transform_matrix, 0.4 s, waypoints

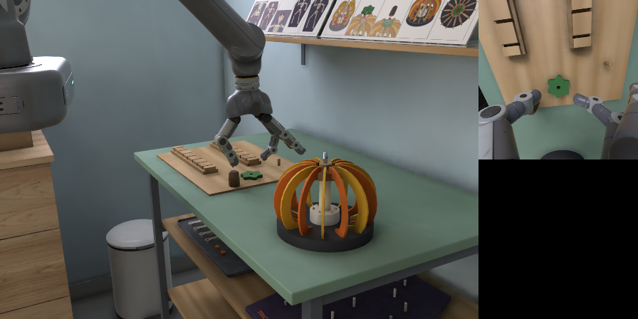R 550 358 57, 1 0 -100, 100 5 1, 57, tips 0 -43 170, 30 124 157, 0 37 166, -30 124 157. Base. Camera 232 -800 414, 23 93 -29, 97 -25 -3
matrix: -0.049 0.999 0.014 0.550 0.999 0.049 -0.001 0.358 -0.002 0.014 -1.000 0.057; gripper: 0.057; thumb: 0.000 -0.043 0.170; index: 0.030 0.124 0.157; middle: 0.000 0.037 0.166; ring: -0.030 0.124 0.157
base: 0.000 0.000 0.000

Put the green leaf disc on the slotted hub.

matrix: -0.049 0.999 0.017 0.550 0.999 0.049 0.003 0.357 0.002 0.017 -1.000 0.053; thumb: 0.000 -0.041 0.167; middle: 0.000 0.039 0.167
